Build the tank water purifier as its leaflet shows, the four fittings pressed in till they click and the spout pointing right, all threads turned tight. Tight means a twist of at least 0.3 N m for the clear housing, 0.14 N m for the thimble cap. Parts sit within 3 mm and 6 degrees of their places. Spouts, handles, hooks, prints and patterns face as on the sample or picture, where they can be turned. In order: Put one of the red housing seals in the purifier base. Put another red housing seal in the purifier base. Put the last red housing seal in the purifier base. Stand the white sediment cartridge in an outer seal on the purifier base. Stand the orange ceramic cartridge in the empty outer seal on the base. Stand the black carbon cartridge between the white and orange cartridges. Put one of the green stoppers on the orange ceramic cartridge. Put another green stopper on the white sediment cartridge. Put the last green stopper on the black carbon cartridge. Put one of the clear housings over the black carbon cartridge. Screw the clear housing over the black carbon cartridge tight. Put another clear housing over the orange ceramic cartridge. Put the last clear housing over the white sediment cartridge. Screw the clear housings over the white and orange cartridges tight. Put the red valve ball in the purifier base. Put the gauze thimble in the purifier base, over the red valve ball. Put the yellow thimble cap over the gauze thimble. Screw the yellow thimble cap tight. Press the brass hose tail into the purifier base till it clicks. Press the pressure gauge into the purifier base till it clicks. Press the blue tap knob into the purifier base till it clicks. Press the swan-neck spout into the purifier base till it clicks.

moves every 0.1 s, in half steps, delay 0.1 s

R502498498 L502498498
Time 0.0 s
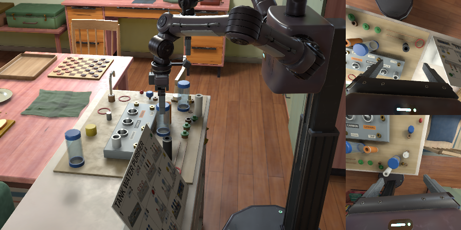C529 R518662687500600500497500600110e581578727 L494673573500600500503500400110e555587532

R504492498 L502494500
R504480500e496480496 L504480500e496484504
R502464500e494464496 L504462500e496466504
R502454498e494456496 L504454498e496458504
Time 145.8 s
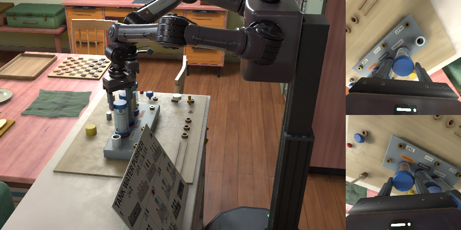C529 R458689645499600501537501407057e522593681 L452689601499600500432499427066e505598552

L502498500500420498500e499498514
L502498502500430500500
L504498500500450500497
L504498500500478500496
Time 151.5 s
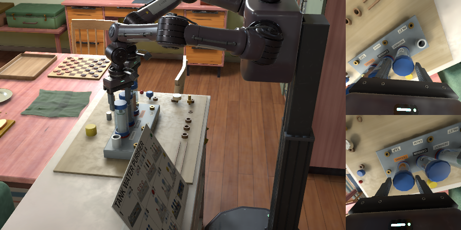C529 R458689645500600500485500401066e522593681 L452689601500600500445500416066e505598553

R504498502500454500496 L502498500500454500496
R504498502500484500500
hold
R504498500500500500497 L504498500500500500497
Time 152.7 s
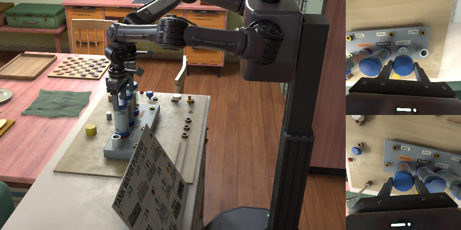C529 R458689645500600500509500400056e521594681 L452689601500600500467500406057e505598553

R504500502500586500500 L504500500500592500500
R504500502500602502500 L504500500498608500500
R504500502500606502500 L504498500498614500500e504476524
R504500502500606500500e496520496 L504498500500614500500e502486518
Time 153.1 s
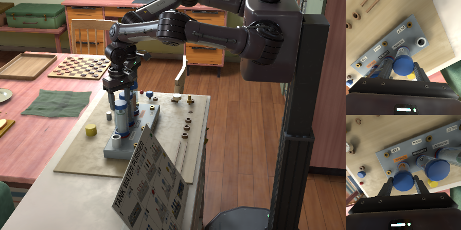C529 R458689645500600500444500417057e520599683 L452689601500600500412500452057e506593555

R504500502500608500500e497510492 L504498500500614502500e499502510
R504500502500606500500e497506492 L502498498500612502500e499504510
R504500502500606500500e499504492 L502498498500614502500e497502512
R504500502500606500500e499502492 L502498500500614502500e497506508
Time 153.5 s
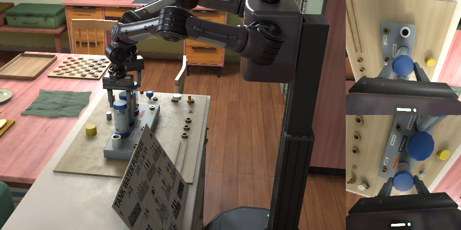C529 R458689645500600500401500484057e520599683 L452689601500600500407500536057e507592555

R504500504500606500500e497506494 L502498500500614502500e497510508
R504500504500606500500e497508494 L502498500500614502500e497506508
R504500504500608500500e497504494 L500498500500612502500e499504508
R504500502500608500500e499504492 L500498500500614502500e499504506
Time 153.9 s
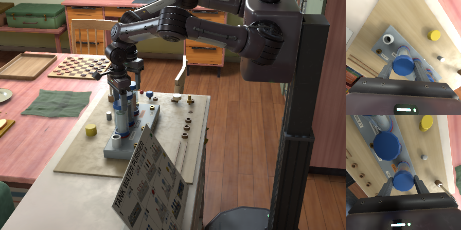C529 R458689645500600500421500561057e520600683 L452689601501600500468500595057e506592556

R504500502500606500500e499506492 L500498500500614502500e498508504
R504500502500606500500e499502494 L500498500500612502500
R504500502500606500500 L500498502502600502500e498504504
R504500502500604500500 L500498502502580502500
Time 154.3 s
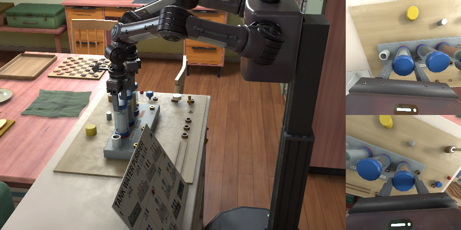C529 R458689645500600500490500600057e520600683 L452689601500600499550500587057e507592555

R504500502500594500500 L500498502500546502500
R504500502500576500500
R504500502500544500500 L500498502500502500500
hold
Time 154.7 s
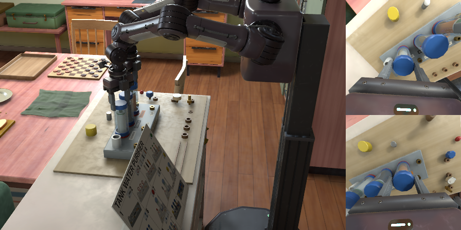C529 R458689645500600500552500586057e520604684 L452689601500600500573500569057e507591556

hold
R504498502500500500510 L502498502502500502508
R504498502500500500509
hold
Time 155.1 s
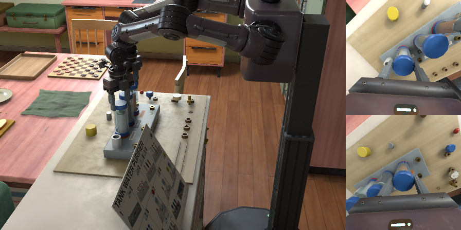C529 R458689645500600500554500584057e520604684 L452689601500600500573500568057e507591555

L502498502500498500500
L502498502
hold
R506500499500494500500e499496488 L504498500500494500500
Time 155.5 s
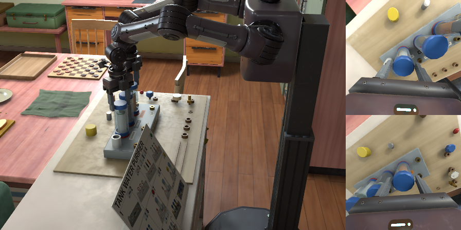C529 R458689646500600500554500584066e520604684 L452689601500600500573500569065e507591556

R506500499500466500500 L504498500500466500500
R504498500500434500500 L504498500500434500500
R504498500500408500500 L504500500500410500500
R504498502500394500500e500482482 L504500500500394500500
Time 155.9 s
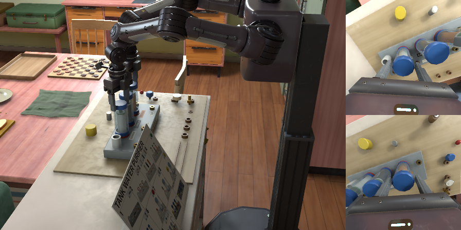C529 R458690645500600500521500598066e520601683 L452689601500600500544500590065e506595554

R502498502500388500500 L502500500500388500500
R504498502500386500500 L502498500500386500500e495520506
R504498502500388502500 L504498502500386500500e497508510
R504498502500388502500 L504498502500386500500e499504508
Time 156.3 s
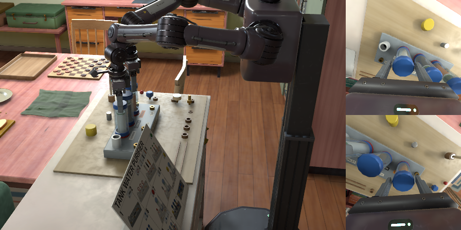C529 R458689645500600500440500580066e521595682 L452689601500600500461500592065e505598553

R504498504500386500500e501494486 L506498501500388500500e497504510
R504498502500386500500e497506490 L504498500500388500500e497506510
R504500502500388500500 L502500500500386500500e497502514
R504500502500388500500e499504490 L502500500500386500500e497504512
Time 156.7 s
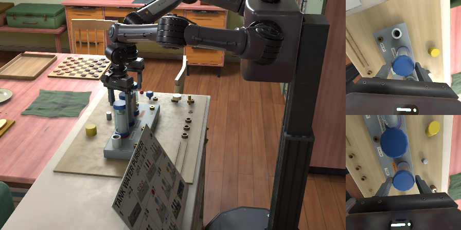C529 R458690645500600500400500505066e522592680 L452689601500600500404500529065e505598553

R504498502500388500500e497512494 L504498502500388500500e497506510
R504498502500386500500e496512494 L506498499500386500500e499504510
R502498502500386500500e497510492 L504498500500386500500e497506510
R504500502500390500500e497508492 L504498500500388500500e497506510
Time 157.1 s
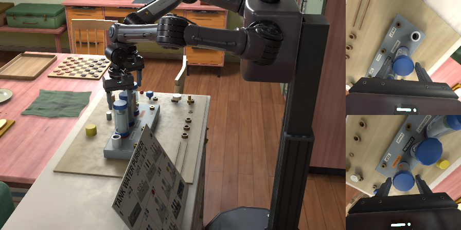C529 R458689645500600500432500426066e521593681 L452689601499600500416499445065e505598553

R504498500500402500500 L504498502502402500500e497504510
R504498502500420500497e499502490 L504498502502420500497e497502510
R504498502500454500496 L504498500500454500496
R504500502500484500500 L504498500500484500500
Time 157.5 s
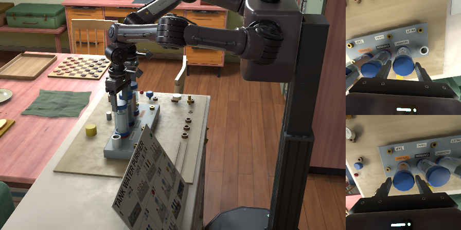C529 R458689645500600500493500400066e522593680 L452689601500600500469500405065e505598553

hold
R504498502500500500497 L502500502500500500497
hold
R504498502500500500497 L504498500500502500497
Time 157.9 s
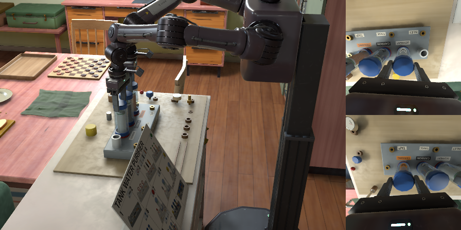C529 R458689645500600500496500400059e522593680 L452689601500600500472500404058e505599553

hold
R504498502500506500500 L504498500500506500500
R504498502500532500500 L504498500500534500500
R504498502500560502500 L504498500500566500500e501486516
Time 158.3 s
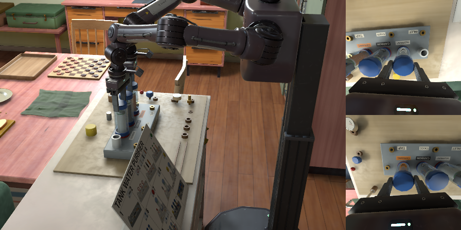C529 R458689645500600500491500400057e521593680 L452689601500600500466500406057e505598553

R504500502500582502500 L504498500500590500500
R504500502500596500500 L504498500500606500500
R504500502498600500500 L504498500500612500500
R504500502498602500500 L504498500500614502500
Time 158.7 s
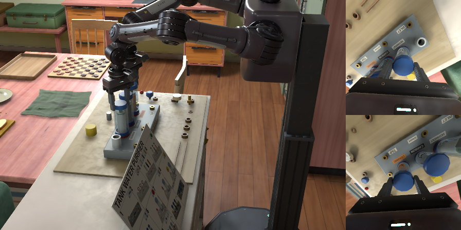C529 R458689645500600500432500426057e520599683 L452689601500600500413500452057e506593555

R504500502500604500500e497514492 L504498500500614502500e499498510
R504498502500602500500e499500490 L502498498498614500500e497510508
R504498502500602500500e497504490 L502498498500614502500e497508508
R504498502500602500500e497506492 L502498498500614502500e499502508
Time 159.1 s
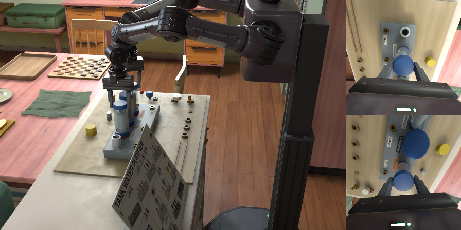C529 R458690645500600500400500495057e520600683 L452689601500600500407500536057e506592555

R504498502500602500500e499504492 L502498498500614502500e497504510
R504498502500602500500e499502490 L500498500500612502500e497508508
R504498502500602500500e497506492 L500498500500614502500e499508506
R504498502500602500500e499504492 L500498500500614502500e499504508
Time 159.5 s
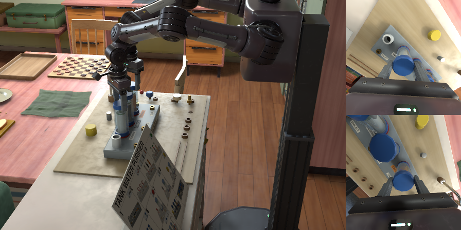C529 R458690645500600500426500568057e520600683 L452690601501600500467500595057e506593556

R504498502500602500500e499502492 L500498500500614502500e499504506
R504498502500602500500e497506492 L500496500500610502500e498506504
R504498502500604500500 L500496502502598502500
R504498502500600500500 L500496502502582502500e498508502
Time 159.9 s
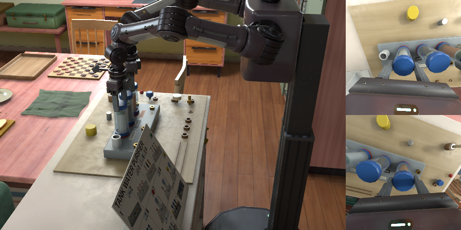C529 R458690645500600500496500600057e520601683 L452690601501600499549500587057e506592556

R504498502500588500500 L500496502502548502500
R504498502500572500500 L500496502502516502500
R504498502500542500500
R504498502500514500500
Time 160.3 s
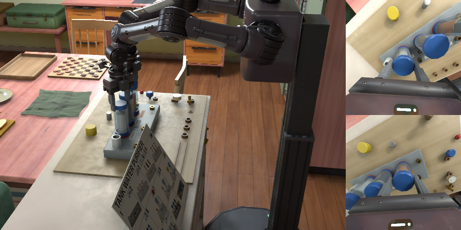C529 R458690645500600500554500584057e520605684 L452690601500600499573500568057e506593555

hold
hold
R504498502500500500508 L500496502500498502509
hold
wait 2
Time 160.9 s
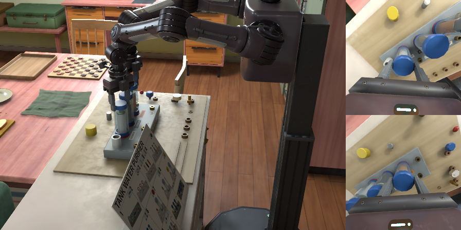C529 R458690645500600500556500583057e520605684 L452690601500600499573500568059e506593555

hold
hold
R506500499500482500500 L504498502500482500500
R506500499500450500500e501488490 L504498500502450500500
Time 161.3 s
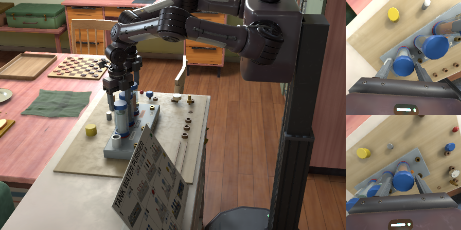C529 R458690646500600500554500584065e520605684 L452689601500600500571501570066e506593555

R504498502500420500500 L504500500502420500500
R504496502500400500500 L504500500500400500500
R504498500500390500500 L504500500500388500500
R504498502500386500500e501478484 L504498500500386500500e497514506
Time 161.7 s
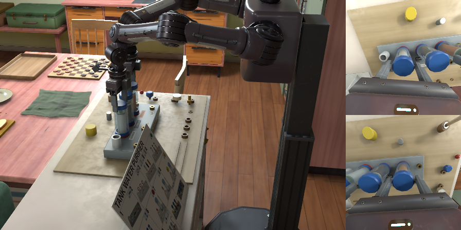C529 R458690645500600500493500600065e520600683 L452689601500600500514500599066e505599552

R504498502500386500500 L504498500500388498500e497504512
R504498502500386500500 L504498502500388500500e497504512
R504498502500388500500 L504500502500386500500e499502510
R502498502500388500500e501496490 L504498502500386500500e499502512
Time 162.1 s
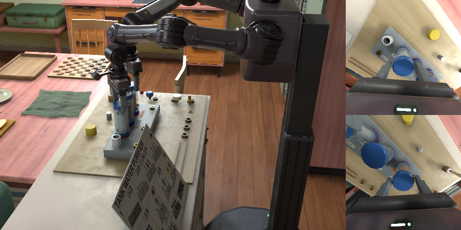C529 R458690645500600500419500558065e521594680 L452690601500600500434500575066e505598553

R504500502500386500500e497506494 L504498500500386500500e499506510
R504500502500388500500e497506494 L502498500500386500500e499506508
R502498502500388500500e497506494 L504498500500386500500e499506510
R502498502500386500500e497506494 L504498502500386500500e499504512
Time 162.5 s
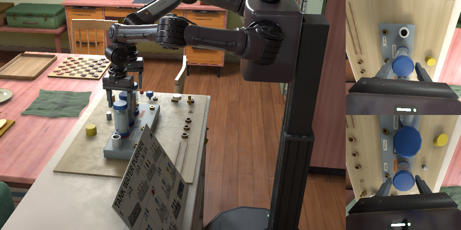C529 R458690645500600500403500476065e521594680 L452689601500600500400500497066e505599552

R504498502500386500500e497506494 L504498502500388500500e499500512
R504498502500386500500e497506494 L504498500500388500500e499506510
R504498502500394500500e497506492 L504498500500394500500e499504510
R504498502500408500500 L502498500502406500500
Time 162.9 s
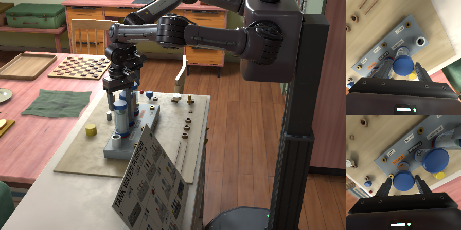C529 R458690646500600500456500410065e521593681 L452689601500600499437499422066e505598553

R504498500500436500497e499504490 L502498502502436500497e497502510
R504498500500472500496 L504500500500472500496
R504500502
hold
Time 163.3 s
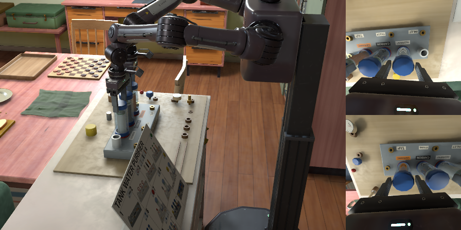C529 R458690645500600500493500400061e521593680 L452689601500600500471500404066e505598553

R504500502498500500497 L504498500500500500500
L504498500500500500497
R504498502500500500497
L504498502500500500497
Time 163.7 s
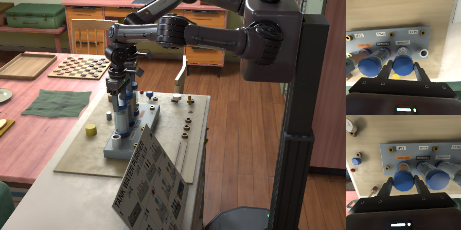C529 R458690645500600500493500400057e521593681 L452689601500600500471500404059e505598553

hold
L504498500500500500497
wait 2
R504498502502516500500 L504498500500518500500
R504498502502546500500 L504498500500550500500
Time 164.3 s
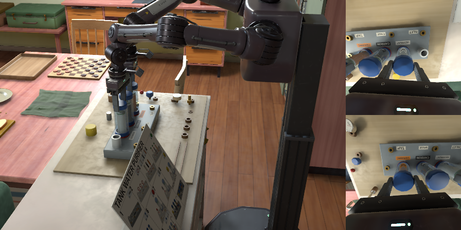C529 R458690645500600500492500400057e521594681 L452689601500600500470500405057e505598553

R504498502500572500500 L504498500500580500500
R504498502500590500500 L504498500500600500500
R504498502500598500500 L504498500500610500500e504474524
R504498502500600500500 L504498500500614500500e502482522
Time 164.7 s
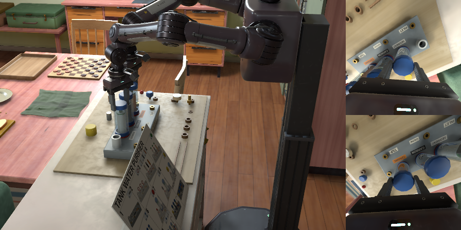C529 R458690645500600500438500422057e521598683 L452689601500600500418500442057e506593555

R504498504500602500500e495516490 L504498500498614502500e497502514
R504498502500602500500e497506488 L502498500500614502500
R504498502500602500500e497506488 L502498500500614502500e499504510
R504498502500602500500e497504486 L502498500498614502500e497512506
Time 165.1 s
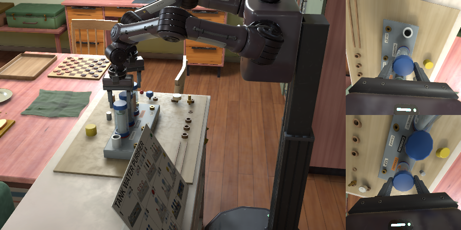C529 R458690645500600500401500488057e520600683 L452690601500600500403500526057e507592555

R504498502500602500500e497504488 L502498500500612502500e497510506
R504498502500602500500e497506490 L502498500500612502500e499504508
R504498502500600500500e497506490 L502498500500614502500e499504508
R504498502500602500500e497504490 L502498500500616502500e499504506
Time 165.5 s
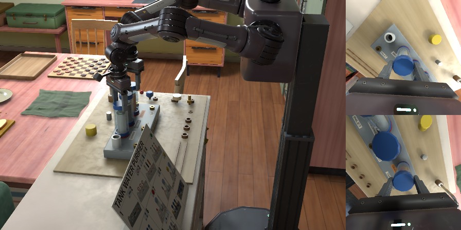C529 R458690645500600500421500561057e520600683 L452690601501600500457500590057e506593555

R504498502500602500500e497506490 L502498500500614502500e499506506
R504498502500602500500e497504492 L500498500500614502500e501504506
R504498502500602500500 L500498502502606502500e498506504
R504498502500602500500 L500498502502592502500
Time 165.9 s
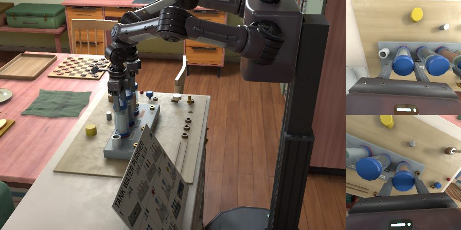C529 R458690645500600500487500599057e520601683 L452690601500600499541500591057e506593556

R504498502498594500500e496520498 L502498502502564502500e499504506
R504498502498582500500 L502498502502530502500
R504498502500558500500
R504498502500526500500
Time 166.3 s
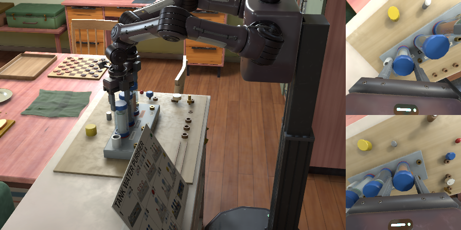C529 R458690645500600500551500586057e520604684 L452690601500600499573500568057e507592555

hold
hold
R504498502500500500509 L502498502502500500509
hold
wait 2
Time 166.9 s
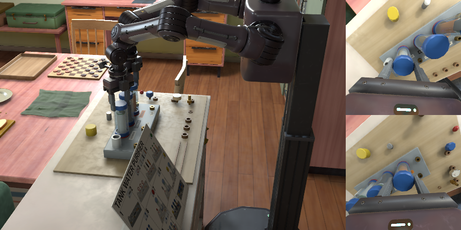C529 R458690645500600500557500582057e520604684 L452690601500600499573500568057e507592556

hold
hold
R506498499500494500500 L504498500500494500500
R506498499500466500500 L504498500500466500500
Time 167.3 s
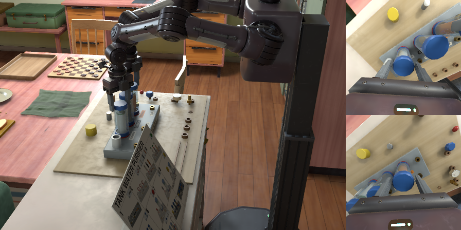C529 R458690646500600500556500583066e520604684 L452690601500600500572500569066e506592555

R504498502498432500500 L504498500500434500500
R504498502500408500500e501482488 L504500500500408500500
R504500502500394500500 L504500502500392500500
R504500500500388500500 L504500500500388500500
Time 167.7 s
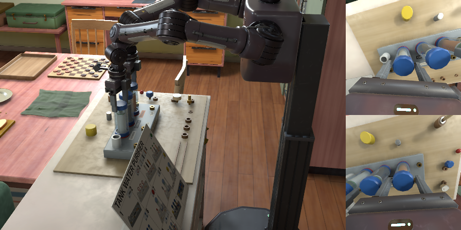C529 R458690646500600500504500600066e520600683 L452690601500600500525500597066e505597553

R504498502500386500500e503478484 L504498500500388500500e497516506
R504496502500388500500 L504498500500388500500e497506512
R504498502500388500500 L504498502500386500500e497506512
R504500502500386500500e501488486 L504498500500386500500e499502514
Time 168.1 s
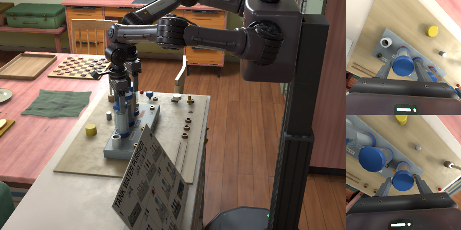C529 R458690645500600500426500567066e521594681 L452690601500600500442500582066e505599552

R504498502500386500500e499500492 L502498500500386500500e499500512
R504498502500388500500e497506494 L504498502500386500500e499506510
R502498502500388500500e497508494 L504500502500388500500e499504510
R502500502500386500500e497506494 L504498500500386500500e499508510
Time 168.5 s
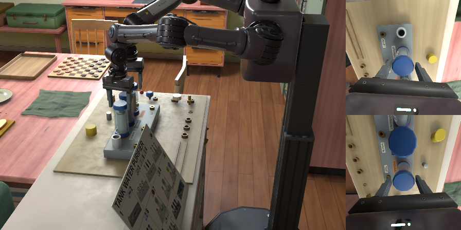C529 R458690645500600500401500486066e521594680 L452690601500600500400500508066e505599553

R504500502500386500500e497504492 L504498500500386500500e499504512
R504498502500386500500e497504492 L504500500502386500500e499500512
R504498500500390500500e499504494 L502498502502390500500
R504498500500402500500e497508494 L504498500500402500500e499506510
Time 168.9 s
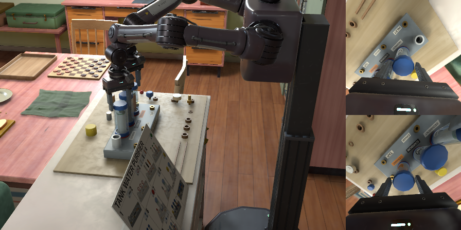C529 R458690646500600500447500415066e521593680 L452690601499600500430500429066e505599552

R502498502500420500497 L504498500500420500497
R502498504498454500496 L502496502500454500496
R504498502 L504500500500484500500
R504500502500498500500 L504498500500498500497
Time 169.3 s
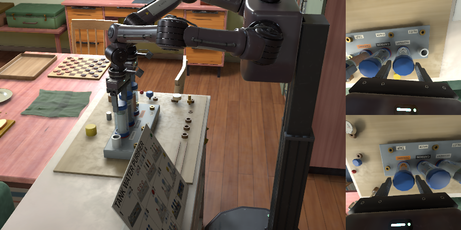C529 R458690646500600500492500400062e522592680 L452690601500600500471500404062e505600552

R504500500500500500497
L504498500500500500497
R504498502500500500497
hold
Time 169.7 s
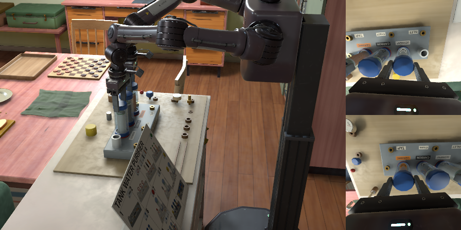C529 R458690645500600500493500400057e522593680 L452690601500600500471500404057e505600552

R504498502500500500497
hold
R504498502500506500500 L504498500500506500500e499496512
R504498502500534500496 L504498500500534500500e499490516
R504498502500566500508 L504498500500566500500
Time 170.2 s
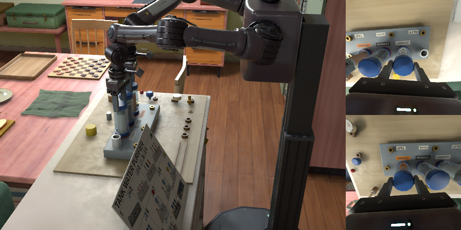C529 R458690645500600500488500401056e521593681 L452690601500600500466500406057e505598553

R504498502500592500500 L504498500500592500500
R504498502500608500500 L504498500500608500500
R504498502500612500500 L504498500500612500500e504476522
R504498502500612500500e496522494 L502498500500612500500e502484520
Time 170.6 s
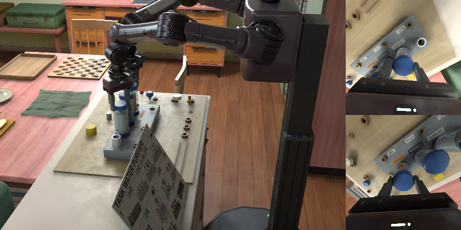C529 R458690645500600500425500434056e520599683 L452690601500600500412500452057e506593555

R504498502500614500500e497510490 L502498500500614502500e499500510
R504498502500614500500e497508490 L502498500500614502500e499504508
R504498502500612500500e497506490 L502498500498614502500e499502512
R504498502500614500500e497504488 L502498500498614502500e497508510
